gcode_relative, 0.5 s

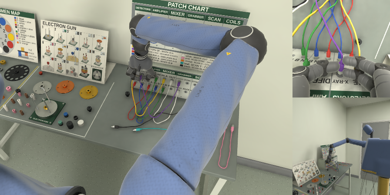R 869 -25 978, 18 8 -98, -8 99 6, 5, tips 0 -15 159, 15 12 160, -15 14 161. Base. Camera 24 -310 1843, 63 19 -75, 29 -96 0

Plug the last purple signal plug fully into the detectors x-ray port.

G91 G1 X8.9 Y0.3 Z1.7 A0.0 B0.0 C0.0 S0.4
